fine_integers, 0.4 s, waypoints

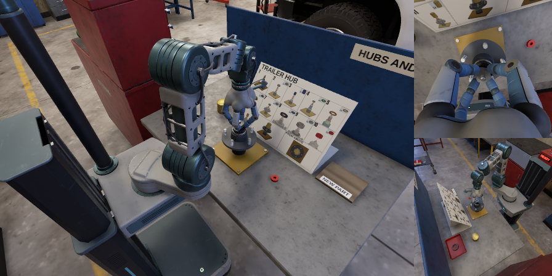R 427 -37 170, 0 0 -100, -82 -57 0, 26, tips 0 -23 156, 25 0 157, 0 23 156, -24 0 157. Base. Camera -17 -520 742, 37 61 -70, 81 -58 -8
42695,-3684,16954,-27801,14627,36,2620,0,-2262,15563,2503,0,15696,0,2258,15629,-2427,0,15696,0,0,0

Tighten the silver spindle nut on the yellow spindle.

42700,-3681,17309,-27860,14499,27,3772,0,-2948,15598,3160,0,15681,0,3000,15645,-3120,0,15702,-1,0,0
